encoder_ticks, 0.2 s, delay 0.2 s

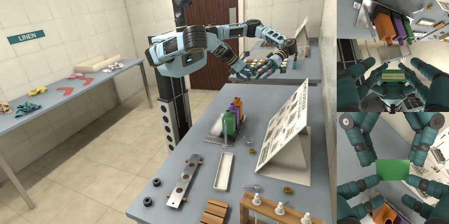R joints 109 6 -110 117 -125 63 -25, 409 112 241, 55 32 -77, 77 -55 32, 36, tips 19 -26 110, 19 26 110, -19 22 109, -19 -22 109. L joints 90 56 -105 86 -25 79 -34, 432 153 255, -38 -80 -47, 77 -56 32, 60, tips 19 38 131, 19 -38 131, -19 -38 131, -19 39 131. Torso joints 763. Base. Camera 911 -934 686, -68 57 -46, 70 69 -17
3285,2113,797,3380,628,2765,1768,36,19,-26,110,19,26,110,-19,22,109,-19,-22,109,3067,2688,848,3028,1758,2946,1666,60,19,38,131,19,-38,131,-19,-38,131,-19,39,131,763,0,0,2048

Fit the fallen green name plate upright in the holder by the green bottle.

3285,2113,797,3380,628,2765,1768,21,19,-23,109,19,21,108,-19,21,109,-19,-21,109,3067,2687,848,3030,1758,2943,1667,49,19,32,131,19,-33,131,-19,-33,131,-19,34,131,763,0,0,2048
